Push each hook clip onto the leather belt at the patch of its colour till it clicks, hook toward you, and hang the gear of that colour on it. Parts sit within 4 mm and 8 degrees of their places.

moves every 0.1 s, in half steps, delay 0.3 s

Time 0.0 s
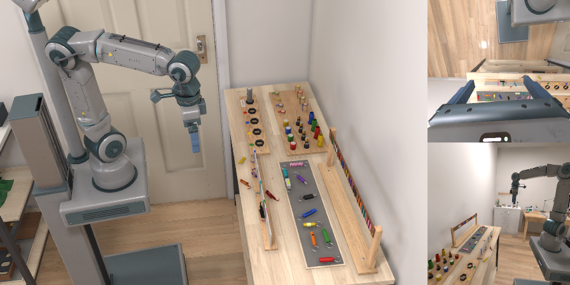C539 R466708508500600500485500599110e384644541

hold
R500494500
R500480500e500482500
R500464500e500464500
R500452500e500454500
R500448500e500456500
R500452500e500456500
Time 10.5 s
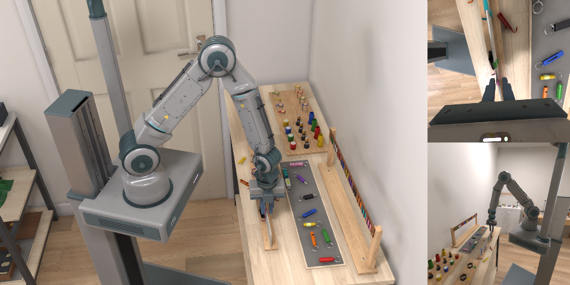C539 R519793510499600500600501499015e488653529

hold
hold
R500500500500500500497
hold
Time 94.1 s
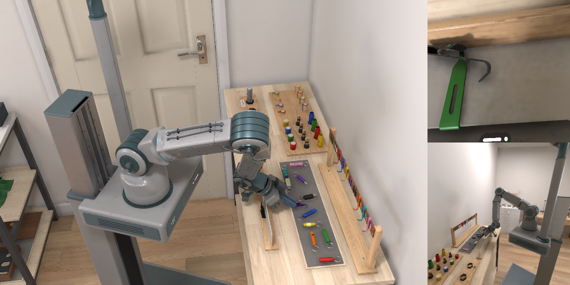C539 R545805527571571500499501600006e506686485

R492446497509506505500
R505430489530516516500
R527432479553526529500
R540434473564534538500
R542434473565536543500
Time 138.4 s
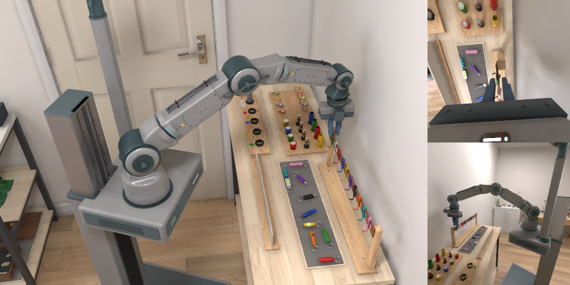C539 R585759566501600500600499504014e503677541

hold
R500502500
hold
hold
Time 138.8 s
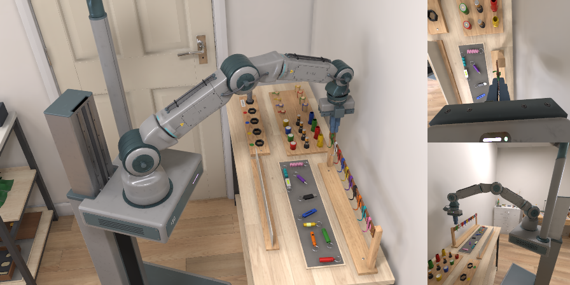C539 R585757566501600500600499504000e503676541

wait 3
R500508500
R500518500
R500522500
R500520500
R498520500
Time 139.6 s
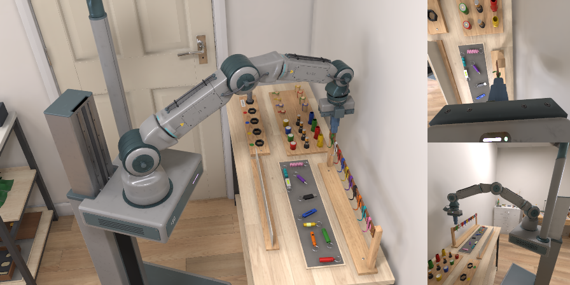C539 R585758566501600500600499504000e503677541

R498526500
R498534500
R498540500
R498540500
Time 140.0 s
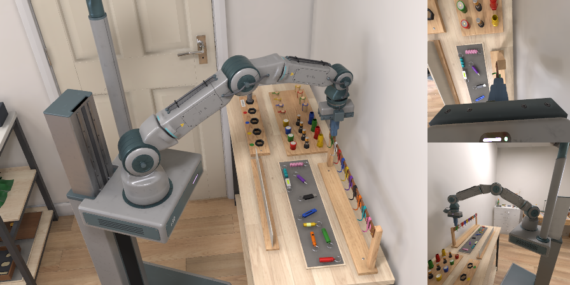C539 R585761566502600500600498504000e504677542

hold
hold
R498514500
R494486499499498504510
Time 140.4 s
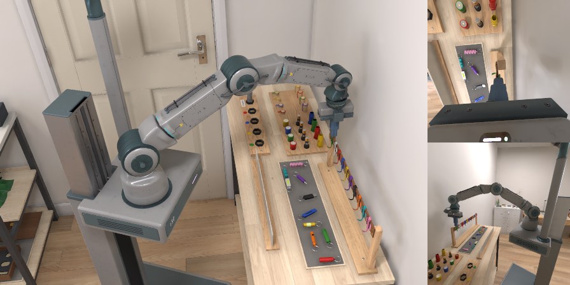C539 R585761566502600500600498504000e504677542

R475458503499486504509
R455438508500470502518
R445454517500444502500
R448486526501422504508e480464485
R452512530501412506500e492482485
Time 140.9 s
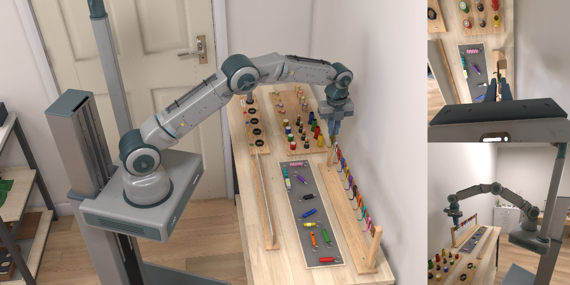C539 R582756566500600500599500511009e500671541

R452528528501412506500
R457560525501420504500
R463590523503430504500
R467610520503440504500
